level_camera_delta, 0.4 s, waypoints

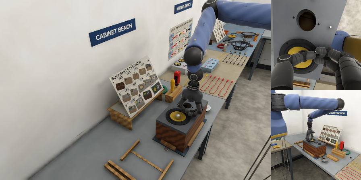R 276 694 756, 0 100 -1, 88 0 -47, 0, tips 0 -11 158, 15 9 160, -15 6 159. Base. Camera 890, -3 56 83, 100 6 0

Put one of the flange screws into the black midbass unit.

R499502500t500501499i500498499m500500500
